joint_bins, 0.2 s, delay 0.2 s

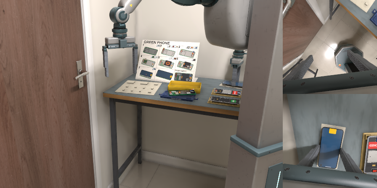R joints 58 59 -88 78 -102 62 -11, 572 -516 28, 0 -1 -100, -54 84 -1, 75. L joints 114 -23 142 126 -84 -44 -95, 464 318 218, 0 0 -100, 0 -100 0, 128. Torso joints 909. Base. Camera -648 723 534, 86 -39 -34, -42 -91 0

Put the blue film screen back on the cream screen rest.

127 128 129 126 130 126 126 143 128 128 128 128 128 128 128 255 128 128 128 128
